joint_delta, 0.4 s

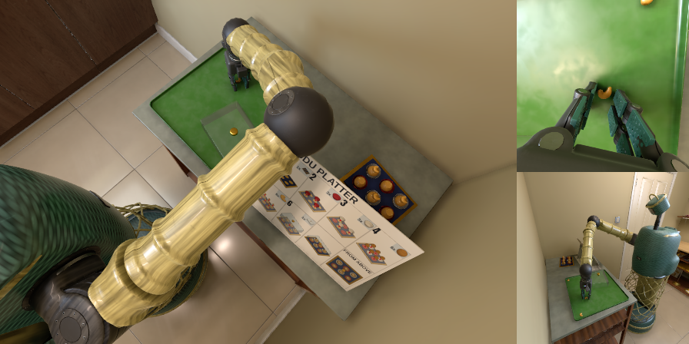R joints 115 13 48 91 118 57 4, 782 29 23, 1 0 -100, 83 -55 1, 31. Torso joints 599. Base. Camera 327 -379 930, 25 15 -96, 63 -78 4

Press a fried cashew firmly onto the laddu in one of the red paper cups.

R500500500499501501502482 B500500500
